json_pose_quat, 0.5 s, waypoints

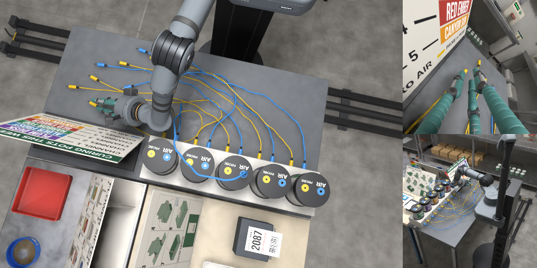R 522 -461 60, -14 -85 -51, -8 -50 86, 25. Base. Camera 769 -69 1058, -20 -1 -98, -19 98 3
{"arm": {"position": [0.522, -0.461, 0.060], "rotation": [0.496, 0.865, -0.068, -0.042], "gripper": 0.025}, "base": [0.000, 0.000, 0.000]}

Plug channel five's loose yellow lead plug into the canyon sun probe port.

{"arm": {"position": [0.523, -0.468, 0.038], "rotation": [0.496, 0.865, -0.062, -0.038]}}
